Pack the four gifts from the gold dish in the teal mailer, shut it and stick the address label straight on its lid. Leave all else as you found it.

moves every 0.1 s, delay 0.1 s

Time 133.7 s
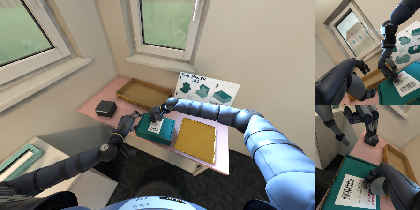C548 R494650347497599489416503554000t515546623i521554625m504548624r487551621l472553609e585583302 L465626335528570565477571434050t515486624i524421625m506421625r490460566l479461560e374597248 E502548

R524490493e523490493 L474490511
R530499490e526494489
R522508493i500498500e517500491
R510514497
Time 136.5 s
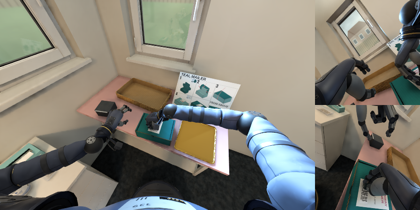C548 R490646333497599489416503554000t515543624i522556625m504553625r487554622l472556610e589582300 L456623339528570565477571434050t515486624i524421625m506421625r490460566l479461560e371591247 E502548

R528472485t500477500i499519500m500517499r501519500l500517500
R536474481m500515500r501513499
R539475479r500505499l501507499e538480481
R539476479t500498500l501505499
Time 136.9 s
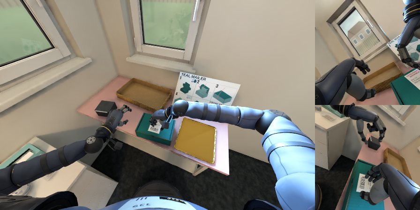C548 R504634326497599490416503554042t515518624i521576625m504574625r488575622l472575610e604575294 L456623339528570565477571434050t515486624i524421625m506421625r490460566l479461560e371591247 E502548

R538476480m500501500
R538475479
R538475479
R536477481
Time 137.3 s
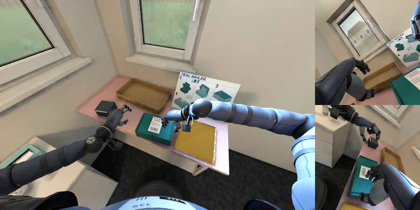C548 R520623317497599490416503554045t515517624i521577625m504577626r487577622l473579609e620567280 L456623339528570565477571434050t515486624i524421625m506421625r490460566l479461560e371591248 E502548

R522486488
hold
R500500501
hold
